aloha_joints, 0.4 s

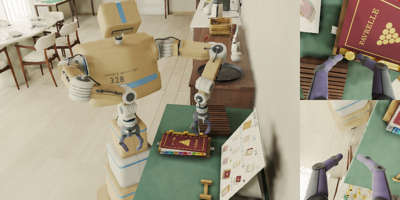R joints 96 7 -111 102 -69 1 118, 331 -102 136, 0 0 -100, 39 92 0, 36, tips 0 -27 146, 0 26 147. L joints 92 43 -125 109 -58 -9 -137, 325 318 71, -1 1 -100, -34 -94 0, 34, tips 0 24 145, 0 -26 147. Torso joints 583. Base. Camera 1366 -468 1007, -79 37 -48, 45 89 -6
[1.606, 0.755, -2.177, 1.908, -1.017, -0.161, -2.391, 0.27, 0.000, 0.024, 0.145, 0.000, -0.026, 0.147, 1.667, 0.125, -1.936, 1.789, -1.208, 0.014, 2.054, 0.29, 0.000, -0.027, 0.146, 0.000, 0.026, 0.147, 0.583, 0.000, 0.000, 0.000]

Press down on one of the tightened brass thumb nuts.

[1.613, 0.758, -2.172, 1.918, -1.015, -0.168, -2.387, 0.26, 0.000, 0.024, 0.146, 0.000, -0.020, 0.145, 1.668, 0.125, -1.935, 1.792, -1.208, 0.013, 2.057, 0.28, 0.000, -0.027, 0.146, 0.000, 0.027, 0.147, 0.583, 0.000, 0.000, 0.000]
